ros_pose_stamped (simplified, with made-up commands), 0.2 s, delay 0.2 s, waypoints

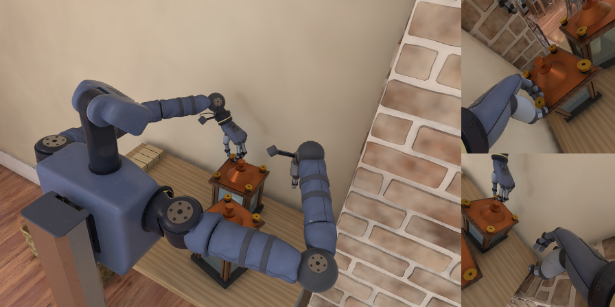R 476 -366 1203, 5 2 -100, 94 34 6, 37, tips 15 21 125, 23 72 125, 6 73 125, -10 40 66, -21 39 59. L 616 -69 1074, 0 -4 -100, 11 99 -4, 22, tips 18 -28 125, 24 -65 125, 6 -66 125, -10 -42 56, -22 -42 51. Base. Camera -450 -607 1994, 71 36 -61, 51 -86 7
right_pose: {position: {x: 0.4764, y: -0.3663, z: 1.2033}, orientation: {x: 0.575, y: 0.818, z: 0.024, w: 0.016}}
right_gripper: {position: 0.0367}
right_thumb: {thumb_x: 0.0148, thumb_y: 0.0209, thumb_z: 0.1248}
right_index: {index_x: 0.0234, index_y: 0.0724, index_z: 0.1255}
right_middle: {middle_x: 0.0061, middle_y: 0.0727, middle_z: 0.1254}
right_ring: {ring_x: -0.0101, ring_y: 0.0401, ring_z: 0.0657}
right_little: {little_x: -0.0212, little_y: 0.0394, little_z: 0.0592}
left_pose: {position: {x: 0.6157, y: -0.0688, z: 1.0736}, orientation: {x: -0.056, y: -0.998, z: 0.021, w: 0.001}}
left_gripper: {position: 0.0219}
left_thumb: {thumb_x: 0.0180, thumb_y: -0.0282, thumb_z: 0.1246}
left_index: {index_x: 0.0239, index_y: -0.0646, index_z: 0.1252}
left_middle: {middle_x: 0.0061, middle_y: -0.0655, middle_z: 0.1253}
left_ring: {ring_x: -0.0096, ring_y: -0.0421, ring_z: 0.0559}
left_little: {little_x: -0.0219, little_y: -0.0415, little_z: 0.0511}
base: {forward: 0.0000, left: 0.0000, turn_left: 0.000}

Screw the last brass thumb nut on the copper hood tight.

right_pose: {position: {x: 0.4765, y: -0.3658, z: 1.2032}, orientation: {x: 0.575, y: 0.818, z: 0.023, w: 0.016}}
right_thumb: {thumb_x: 0.0146, thumb_y: 0.0205, thumb_z: 0.1248}
right_index: {index_x: 0.0234, index_y: 0.0728, index_z: 0.1255}
right_middle: {middle_x: 0.0063, middle_y: 0.0731, middle_z: 0.1255}
right_ring: {ring_x: -0.0103, ring_y: 0.0410, ring_z: 0.0651}
right_little: {little_x: -0.0215, little_y: 0.0394, little_z: 0.0583}
left_pose: {position: {x: 0.6150, y: -0.0694, z: 1.0734}, orientation: {x: 0.249, y: -0.968, z: 0.025, w: -0.003}}
left_gripper: {position: 0.0336}
left_thumb: {thumb_x: 0.0156, thumb_y: -0.0222, thumb_z: 0.1246}
left_index: {index_x: 0.0239, index_y: -0.0706, index_z: 0.1252}
left_middle: {middle_x: 0.0060, middle_y: -0.0715, middle_z: 0.1253}
left_ring: {ring_x: -0.0096, ring_y: -0.0410, ring_z: 0.0622}
left_little: {little_x: -0.0210, little_y: -0.0393, little_z: 0.0562}
base: {forward: -0.0002, left: 0.0000, turn_left: 0.000}
